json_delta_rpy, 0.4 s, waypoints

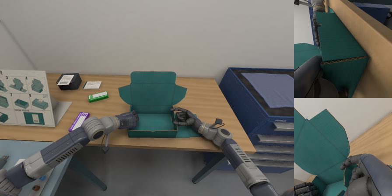R 498 -144 59, -3 100 -7, 100 3 6, 47, tips 36 6 123, 26 92 125, 6 44 73, -10 41 65, -21 39 59. L 506 89 33, 74 2 -67, -2 100 1, 4, tips 13 -38 122, 21 -57 124, 4 -58 124, -12 -58 121, -28 -58 109. Base. Camera 112 1 586, 71 0 -70, -1 -100 0

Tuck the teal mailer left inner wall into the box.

{"right": {"position": {"x": -0.2, "y": 0.2, "z": -9.6}, "rotation": {"roll": -0.5, "pitch": 0.9, "yaw": 0.1}, "grip": 0.53, "thumb": {"thumb_x": -8.6, "thumb_y": -3.9, "thumb_z": 0.4}, "index": {"index_x": -4.9, "index_y": -0.1, "index_z": -0.1}, "middle": {"middle_x": 0.0, "middle_y": 0.0, "middle_z": 0.1}, "little": {"little_x": 0.3, "little_y": 0.0, "little_z": 0.2}}, "left": {"position": {"x": -0.3, "y": -1.9, "z": -14.8}, "rotation": {"roll": -0.3, "pitch": -0.1, "yaw": -0.3}, "grip": 0.00, "thumb": {"thumb_x": 0.3, "thumb_y": -16.7, "thumb_z": -6.4}, "index": {"index_x": -0.3, "index_y": 5.6, "index_z": -1.7}, "middle": {"middle_x": 0.0, "middle_y": 3.0, "middle_z": -1.0}, "ring": {"ring_x": 0.5, "ring_y": 3.1, "ring_z": -1.3}, "little": {"little_x": 0.2, "little_y": 0.6, "little_z": -0.1}}}
